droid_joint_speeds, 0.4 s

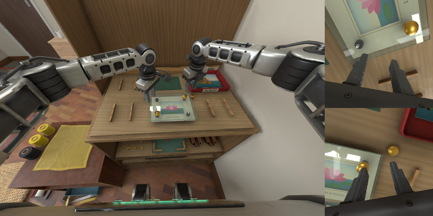R joints 86 24 -97 61 91 -81 10, 566 -165 885, 0 0 -100, 47 -89 0, 40. L joints 79 16 -86 75 80 -89 -63, 503 50 885, -1 0 -100, -86 52 0, 40. Torso joints 405. Base. Camera 116 -2 1272, 63 -1 -78, -2 -100 0

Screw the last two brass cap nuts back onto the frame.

[-0.02, -0.03, 0.00, -0.27, 0.04, 0.01, -2.20, 0.64, 0.01, -0.16, 0.07, -0.72, -0.02, 0.05, 0.45, 0.64, 0.004, 0.000, 0.000, 0.000]
